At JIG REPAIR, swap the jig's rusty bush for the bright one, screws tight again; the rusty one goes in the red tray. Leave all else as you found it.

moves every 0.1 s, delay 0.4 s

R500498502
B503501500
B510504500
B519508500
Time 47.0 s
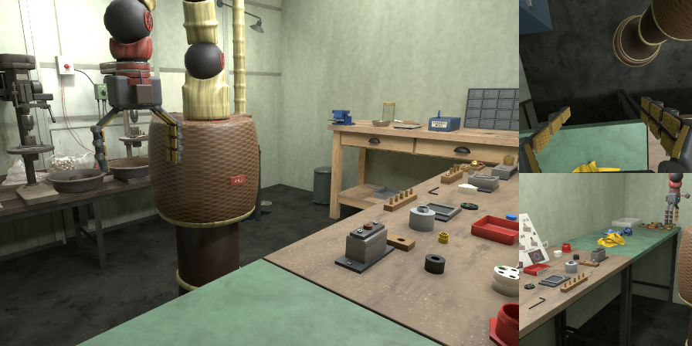C514 R441537424500600501576499565132e449387491

B528511500
B533513499
B534514499
B532513500
B527511500
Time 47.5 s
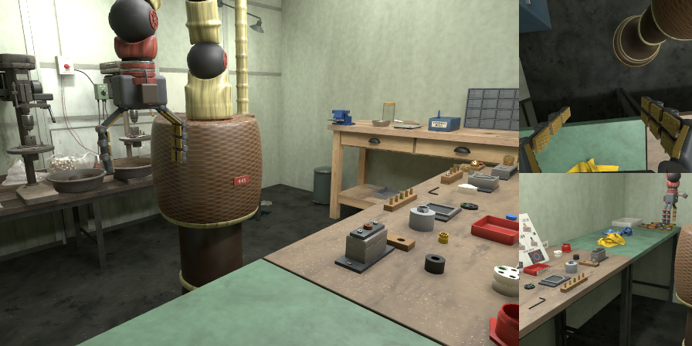C514 R446537422501600501576499565132e453388488

B519508500
B510504500
hold
hold
hold
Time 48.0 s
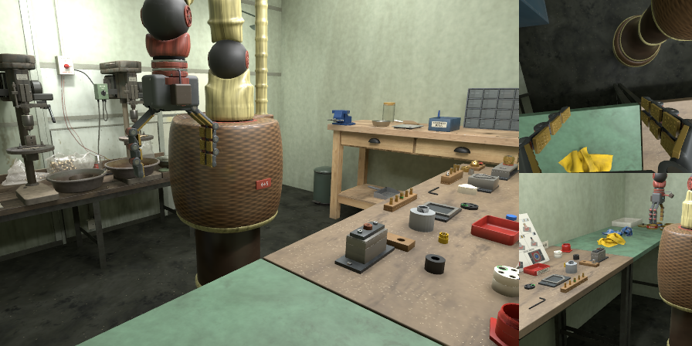C514 R463537413500600501576499565132e471387480

hold
R503499500
hold
hold
hold
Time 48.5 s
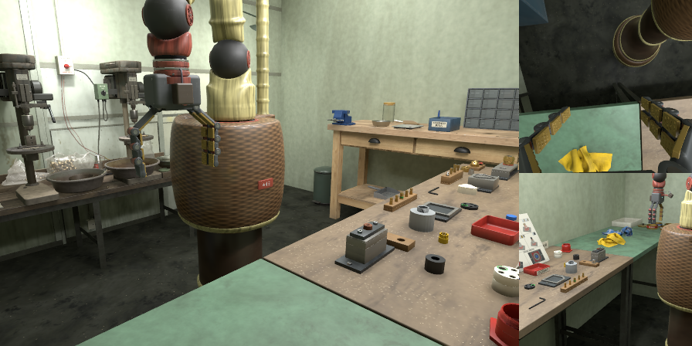C514 R463537413500600501576499565132e471387479

R508500502499507500460
R517502503499516500460
R529505504499526500460
R537506504499533500500
R542508505500538499500
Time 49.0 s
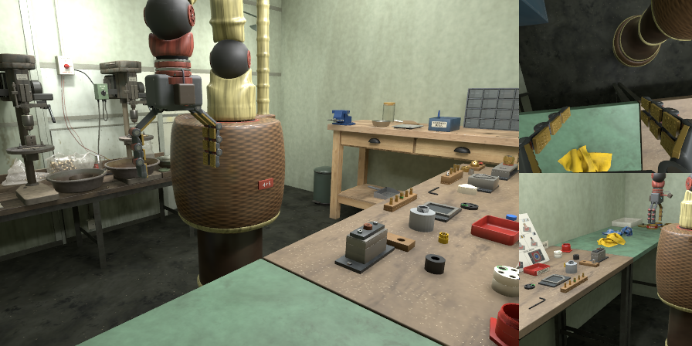C514 R464537413500600501577499564132e471387479

R543508505500541499460
R544508505500542499460
R545508505499542499460
R545508505499543499460
R545508505500543498460
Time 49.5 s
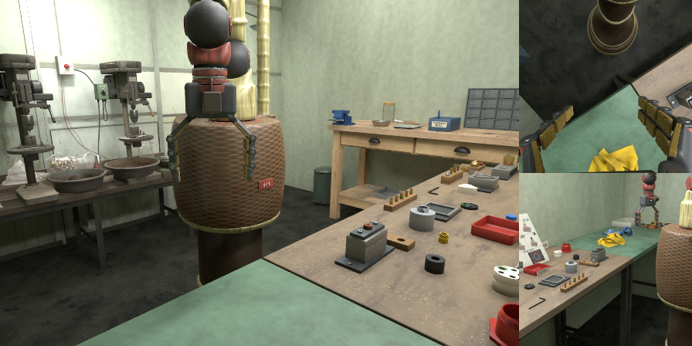C514 R481541414499600500599501512120e479388478

R545509505500542498460
R544509505500542499460
R544508505500543499460
R545508506499543498460
R545508506499542498464
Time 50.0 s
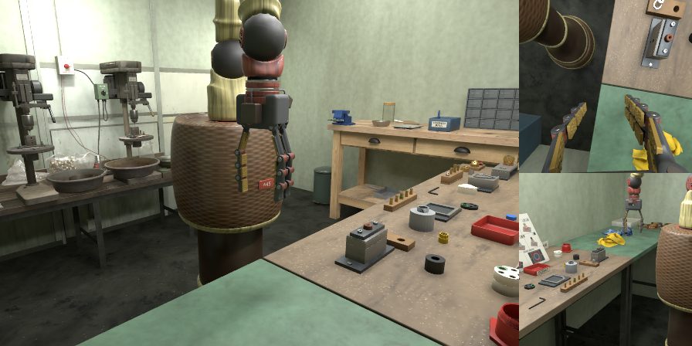C514 R508547416499600500574501432070e494392475

R544508505500542499500
R544508505500543499500
R544508504500543499500
R541508504500540499500
R536507504500535499500
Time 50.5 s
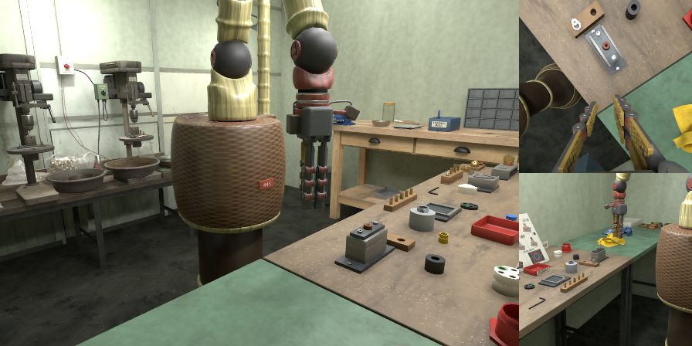C514 R531552418499600500504501400025e507397474

R527504504499527499500
R517502503499519499500
R508500502
R501499501500503499500
hold
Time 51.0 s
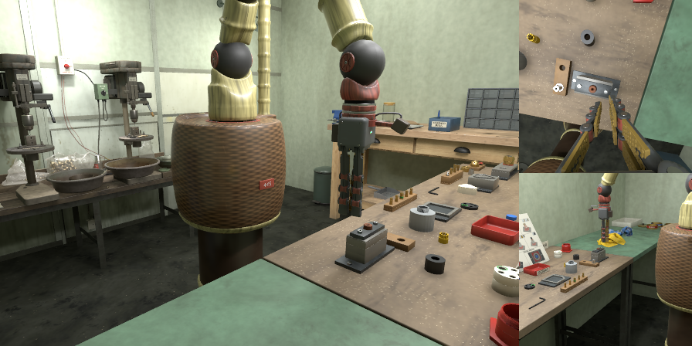C514 R551557420499600501444500417016e518402473

hold
hold
hold
hold
R499498501
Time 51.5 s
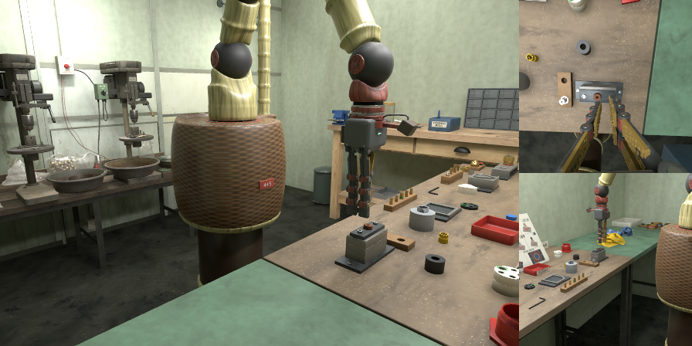C514 R554557420500600500434500425016e520403473

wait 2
R499498501
hold
R497502498
R494508493500502500500
R494513492500503500500
R496513495
R498510498
R499507500
R499505501
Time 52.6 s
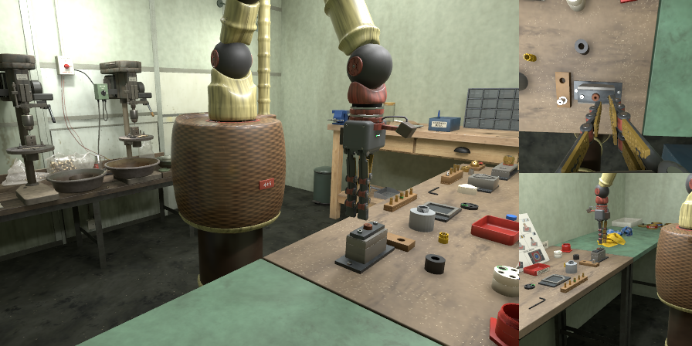C514 R553559419500600500434500425016e520405471

R499505501
R500503501
R500501501
hold
hold
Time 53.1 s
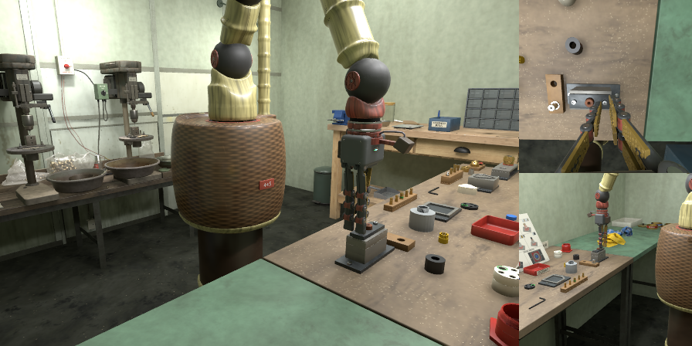C514 R552565418500600500432500426016e521409468

R499500500
R499501500
hold
hold
R499499501500500500484
R499498501
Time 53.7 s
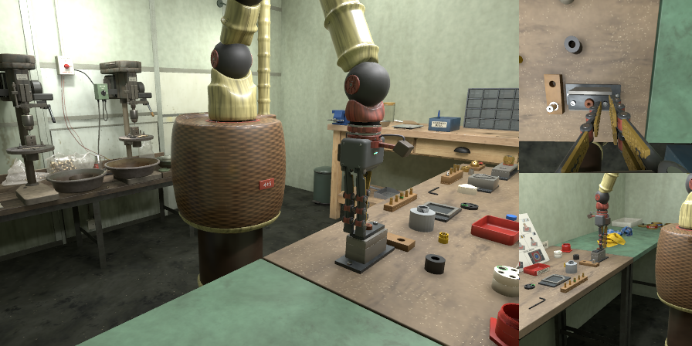C514 R552566418500600500432500426016e522410468

R499497501
R499497501500499500500
R499497501500498500500
R499498501500493500500
R498498500500473500500
R498498499500452500500
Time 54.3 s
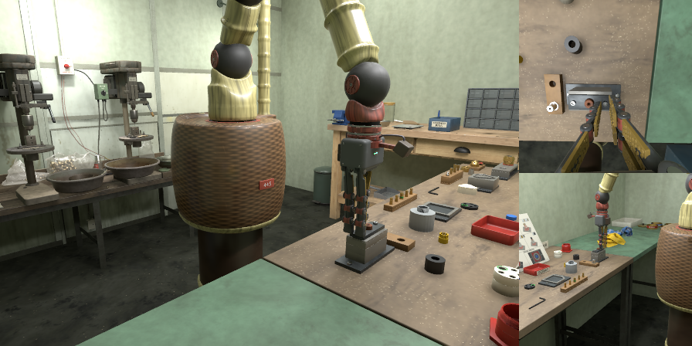C514 R552566418500600500432500426015e521410468

R498498498499442500500
R498498497499440500500
R499498497500440500500
R500498497500440500500
R501498497499440500500
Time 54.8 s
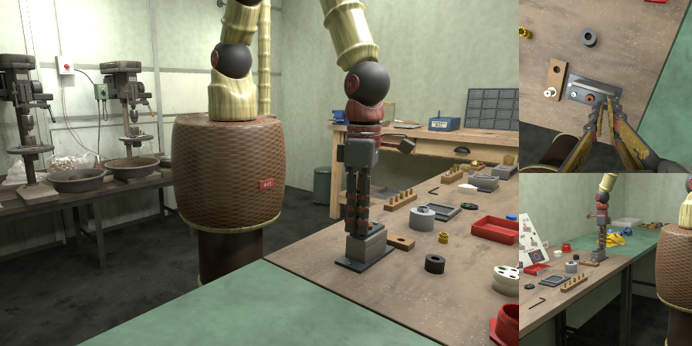C514 R552566417500600501465500406008e521410468

R501498498499440500500
R502498498499446500500
R502499498500455500500
R501499499500473500500
R500499499499490500500
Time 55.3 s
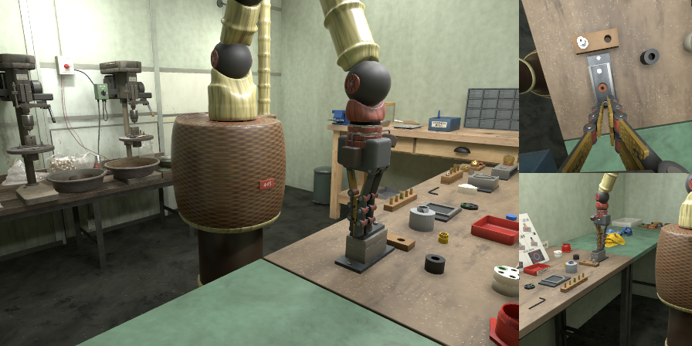C514 R552566416500600500568500427008e521410467

hold
hold
R499499499499501500510
R499499499499500500506
hold
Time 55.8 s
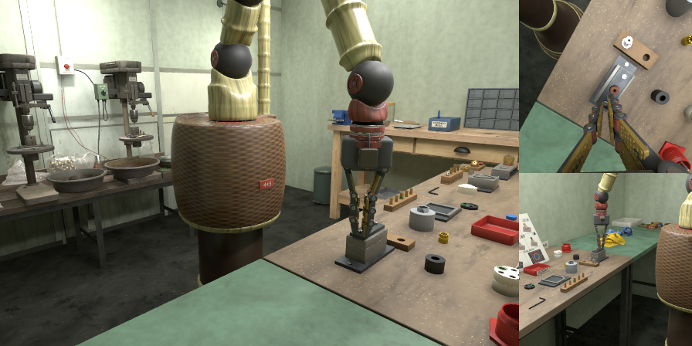C514 R553566415500600501599500483008e522411467

R499499499500505500500
R498498501500526500500
R497498502500548499500
R496498503500558499500
R496498504500560500500
R498498504500560500500
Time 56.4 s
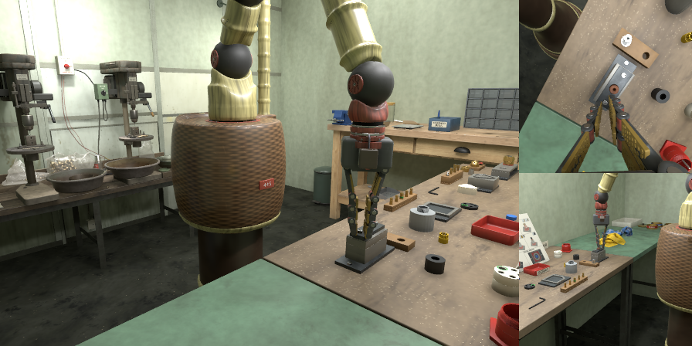C514 R553566415499600500597501477014e522411467

R499499504500560500500
R499499505500561500500
R499499505500559499493
R500498504500553499500
R500498503500543500500
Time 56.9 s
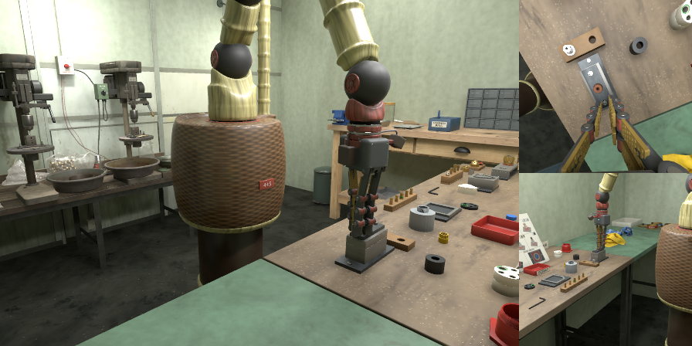C514 R552566416500600500527500404014e521410467

R500498501500526500500
R500499500500507500500
R499499499500478500500
R499499498500453500500
R499499497500442500497
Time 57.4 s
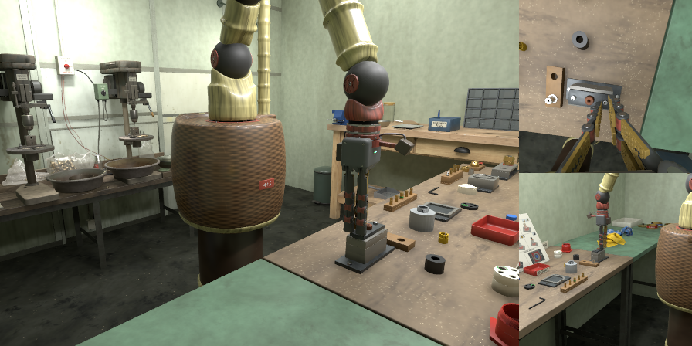C514 R552566418500600500439500421010e521410468

R499499497499440500500
R500499497499439500500
R501499497499439500500
R501499497500440500500
R502499498500441500500
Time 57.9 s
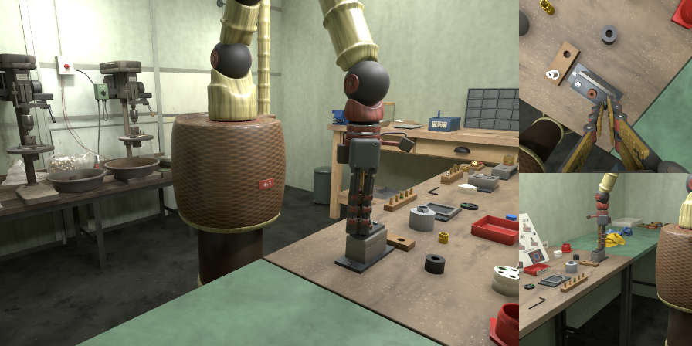C514 R551566417500600501508501400008e521410468

R502499499499447500500
R502499499499457500505
R501499500499474500500
R500499500500493500500
R498499501500522499500
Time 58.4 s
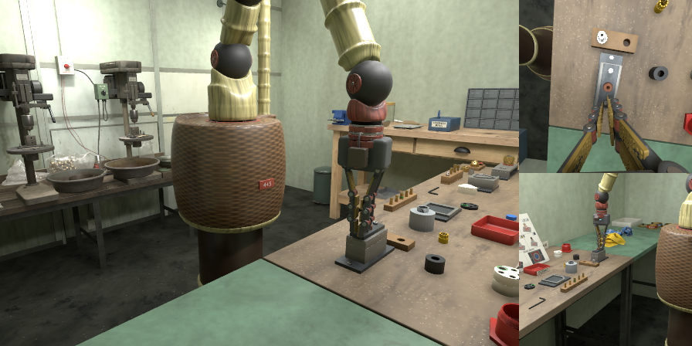C514 R552566415500600501588501452008e521411467

R497499501500547499500
R496498503500558500500
R497498504500560500500
R498498504500561500500
R498498504500561499500
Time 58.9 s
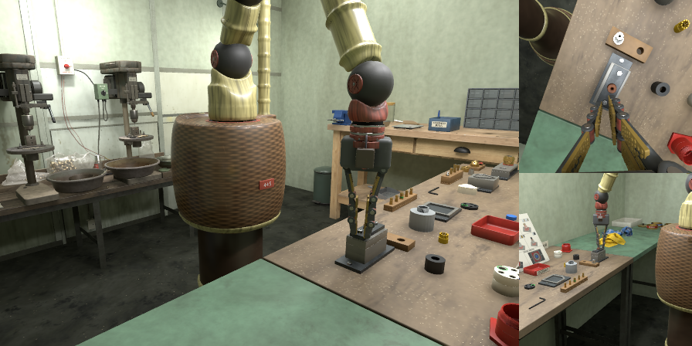C514 R553566415500600500592500460013e521411467

R499498504500560499500
R499499504500559500494
R500498503500553500500
R501498503500543500500
R501498502500526500500
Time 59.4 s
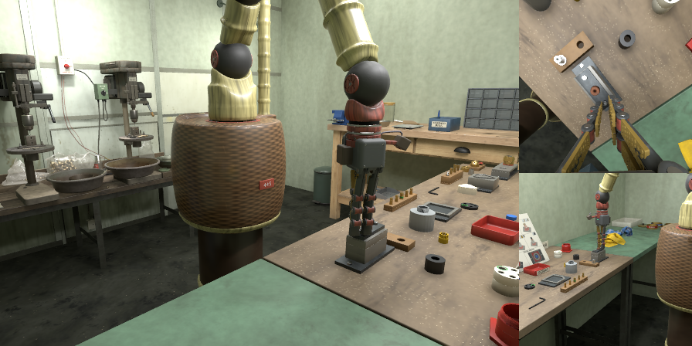C514 R552566417500600500505500400013e521410468

R499499501500507500500
R498499500500478500500
R498499499500453500500
R498499498500442500500
R498499497500440500497
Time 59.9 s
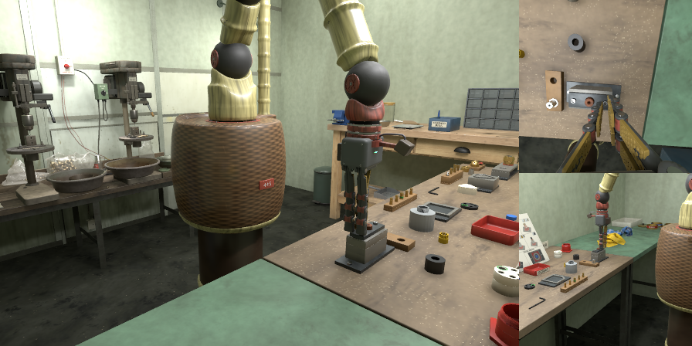C514 R552566418500600500436500423009e521410469

R499499497499439500500
R500499497499439500500
R501499497499440501500
R501499497499441501500
R501499498500447500500
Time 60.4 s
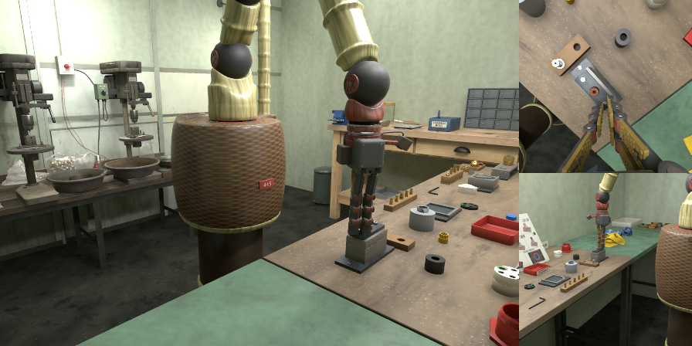C514 R552566416500600501519501402008e521410468

R501499498500457500506
R501499499499474500500
R500499499499493500500
R498499500499522500500
R497499501500547499500
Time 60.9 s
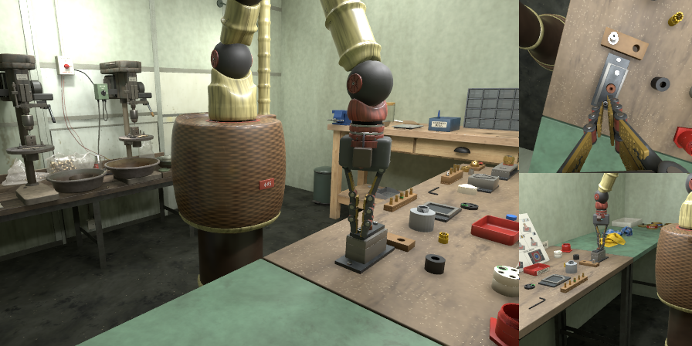C514 R553566415500600501596501473008e521411467

R496498503500558499500
R496498504500560500500
R497498504500561500500
R499498504500561499500
R499499504500560499500
